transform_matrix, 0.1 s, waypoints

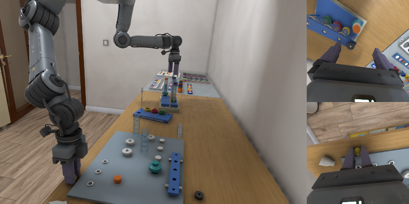R 81 -524 20, 0 0 -100, -1 100 0, 21. L 310 386 222, 0 0 -100, -42 91 0, 94. Base. Camera 375 -958 428, -13 94 -31, 99 16 6
right matrix: -1.000 -0.007 0.001 0.081 -0.007 1.000 -0.004 -0.524 -0.001 -0.004 -1.000 0.020; gripper: 0.021
left matrix: -0.906 -0.423 -0.001 0.310 -0.423 0.906 0.003 0.386 0.000 0.003 -1.000 0.222; gripper: 0.094
base: 0.000 0.000 0.000

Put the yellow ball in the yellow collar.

right matrix: -1.000 -0.009 0.006 0.088 -0.009 1.000 0.001 -0.503 -0.006 0.001 -1.000 0.060; gripper: 0.017
left matrix: -0.906 -0.423 -0.003 0.310 -0.423 0.906 0.004 0.385 0.001 0.005 -1.000 0.222
base: 0.000 0.000 0.001
